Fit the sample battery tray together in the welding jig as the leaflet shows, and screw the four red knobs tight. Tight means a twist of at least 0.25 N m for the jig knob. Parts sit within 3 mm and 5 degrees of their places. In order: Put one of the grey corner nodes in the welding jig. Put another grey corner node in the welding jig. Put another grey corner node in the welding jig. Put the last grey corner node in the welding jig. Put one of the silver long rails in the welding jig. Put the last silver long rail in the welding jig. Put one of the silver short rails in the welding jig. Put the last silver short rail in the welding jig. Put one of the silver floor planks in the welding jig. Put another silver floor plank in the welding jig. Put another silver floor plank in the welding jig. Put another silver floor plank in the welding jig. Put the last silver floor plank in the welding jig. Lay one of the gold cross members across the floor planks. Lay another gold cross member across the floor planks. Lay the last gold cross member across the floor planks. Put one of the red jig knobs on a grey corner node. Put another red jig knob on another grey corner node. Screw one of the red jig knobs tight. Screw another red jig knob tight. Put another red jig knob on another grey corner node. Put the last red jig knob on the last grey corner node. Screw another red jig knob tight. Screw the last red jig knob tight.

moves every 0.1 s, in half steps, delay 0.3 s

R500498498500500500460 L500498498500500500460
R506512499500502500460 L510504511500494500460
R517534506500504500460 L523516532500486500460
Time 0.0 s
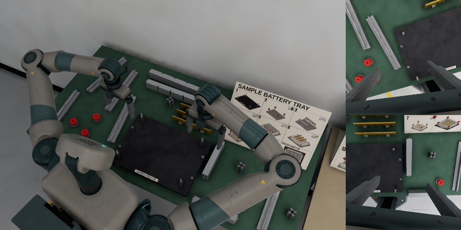C555 R517801431500600500581500441128e572750368 L427813478500600500581500441128e346759498

R532566512500508500466 L542530562500474500460
R547594520500512500500 L558544589500462500466
R556612524500514500500 L570552608502454500500e553524517
R560620525502514500500 L574556615502450500500e564524518
R560622525502514499500 L576556618502450499500e574522516
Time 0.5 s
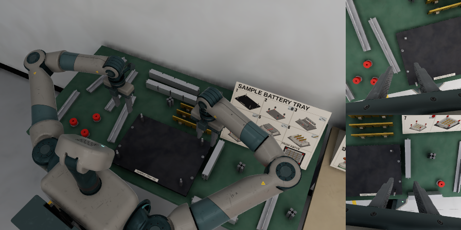C555 R520808432500600500579500439054e573754368 L431817484500600499586500449054e348760499

R558620523502514499500e509566488 L576556618502450499500
R552608521500514498500 L577556620504450499500
R543586519502512499500 L577554620504450499500
R528560511 L578556618504450499500
L576556618502450499500
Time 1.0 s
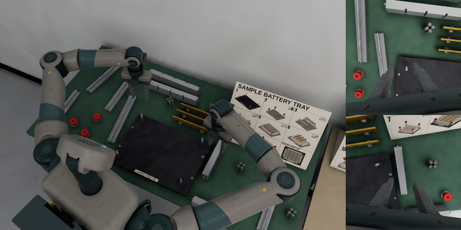C555 R533833438500600499572500431054e575769365 L447829509499600498598500482054e361766503

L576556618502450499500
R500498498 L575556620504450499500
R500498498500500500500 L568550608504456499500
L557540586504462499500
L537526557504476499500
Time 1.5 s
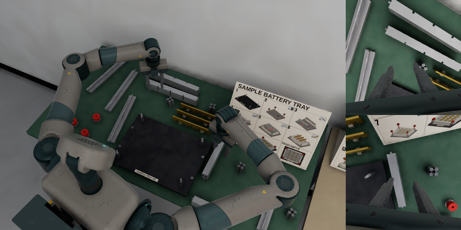C555 R538843440500600500569500428054e576775364 L464841534499600498598501519054e382771504

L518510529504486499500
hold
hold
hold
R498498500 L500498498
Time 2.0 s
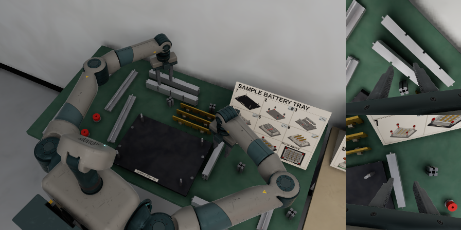C555 R538843440500600500569500428054e576775364 L473848549499600499592501540054e402776502

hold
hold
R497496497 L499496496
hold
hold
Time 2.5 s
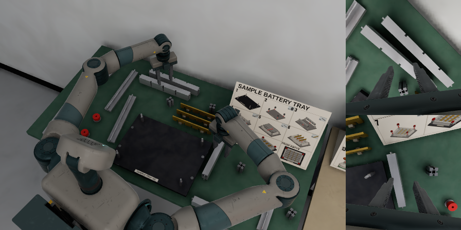C555 R538843440500600500569500428054e576775364 L474848549500600500592500540054e402776502

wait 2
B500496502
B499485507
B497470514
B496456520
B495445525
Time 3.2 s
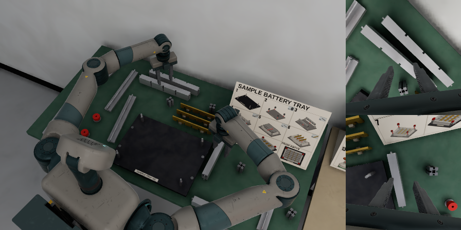C555 R538843440500600500569500428054e576775364 L474848549500600500592500540054e402775501

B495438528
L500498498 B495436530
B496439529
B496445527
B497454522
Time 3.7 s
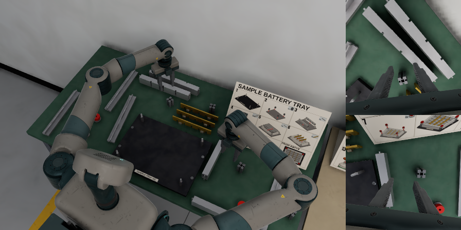C555 R548843433500600500574500433054e592775360 L476848537500600500589500546054e408775485

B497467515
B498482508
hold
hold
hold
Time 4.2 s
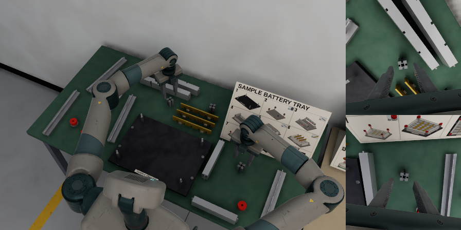C555 R561843428500600500580500440054e610775359 L481848525500600500584500554054e417775468

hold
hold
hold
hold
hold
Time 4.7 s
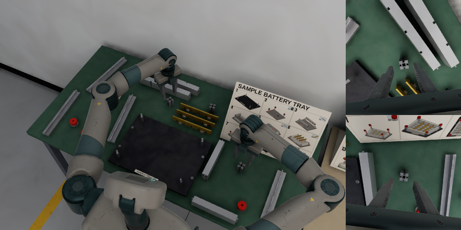C555 R561843428500600500580500440054e611775359 L480848525500600500584500554054e417775467

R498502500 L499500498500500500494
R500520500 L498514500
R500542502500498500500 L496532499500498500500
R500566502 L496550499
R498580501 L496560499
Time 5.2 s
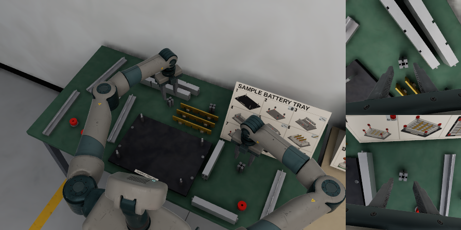C555 R561843428500600500580500440054e611775359 L480848525500600500584500554054e417775466

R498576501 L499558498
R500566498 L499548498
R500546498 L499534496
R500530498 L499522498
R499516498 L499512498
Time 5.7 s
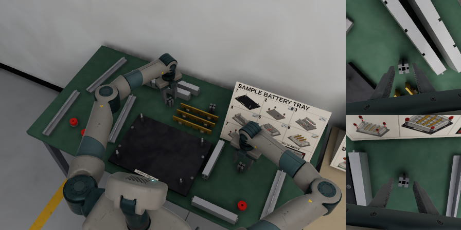C555 R561856428500600499580500441054e610782359 L480858525500600499583501555048e418781466

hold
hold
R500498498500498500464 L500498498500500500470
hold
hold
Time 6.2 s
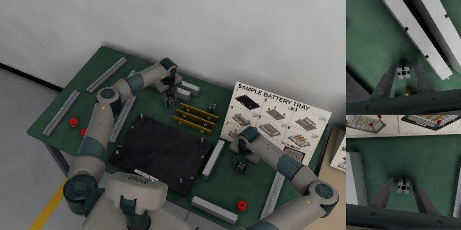C555 R561863428500600500580500441054e610786359 L480863525500600500583500555048e419784466

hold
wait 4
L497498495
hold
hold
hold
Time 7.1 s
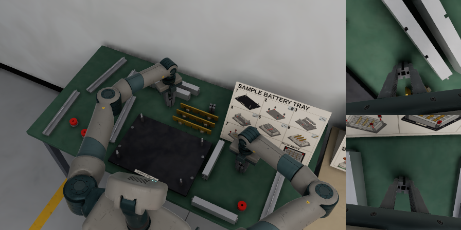C555 R561863428500600500581500441027e610786359 L480863525500600500583501555027e419784466

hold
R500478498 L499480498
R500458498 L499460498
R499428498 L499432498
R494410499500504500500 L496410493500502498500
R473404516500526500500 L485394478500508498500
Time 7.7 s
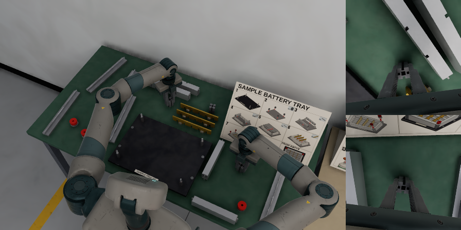C555 R561862428500600500581500441027e610786359 L480862525500600499583501555027e419784466

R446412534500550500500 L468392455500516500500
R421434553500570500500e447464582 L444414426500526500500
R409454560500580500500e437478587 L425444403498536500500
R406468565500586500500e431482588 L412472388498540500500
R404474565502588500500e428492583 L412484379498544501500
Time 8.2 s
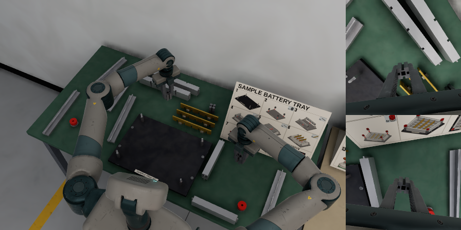C555 R556845432500600500569500428027e609778362 L477843521500600501586499550027e411774467

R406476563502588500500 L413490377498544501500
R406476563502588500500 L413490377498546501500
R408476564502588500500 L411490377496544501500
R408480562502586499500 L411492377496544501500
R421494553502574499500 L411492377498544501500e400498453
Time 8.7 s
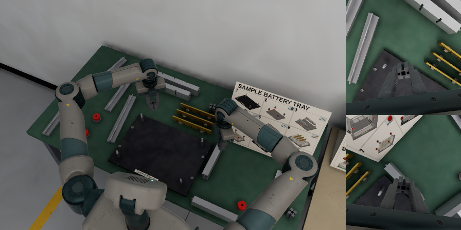C555 R536838446500600500513500401027e594773381 L459837498500600502597499522027e383771463

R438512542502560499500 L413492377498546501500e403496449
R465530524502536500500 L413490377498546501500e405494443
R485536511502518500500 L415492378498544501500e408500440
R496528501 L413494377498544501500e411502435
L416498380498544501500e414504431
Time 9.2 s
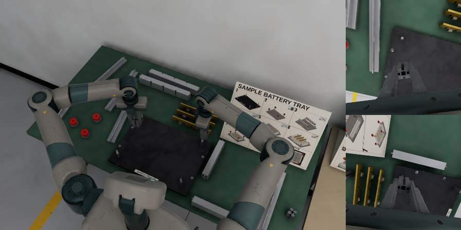C555 R519837458501600500459500409027e577772395 L440836473501600502599500490027e359770453

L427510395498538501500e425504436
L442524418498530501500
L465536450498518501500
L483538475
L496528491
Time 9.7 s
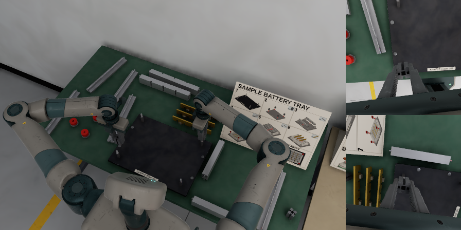C555 R518842459500600500455500411027e575775396 L422836450501600501592500460027e339770439

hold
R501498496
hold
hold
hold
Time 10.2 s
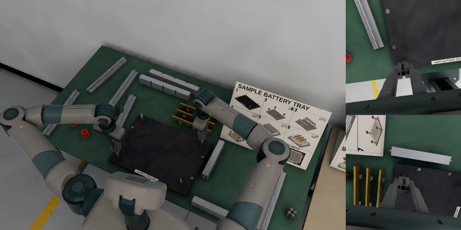C555 R518842459501600500455500411027e575775396 L419842445500600500589500455027e335772435

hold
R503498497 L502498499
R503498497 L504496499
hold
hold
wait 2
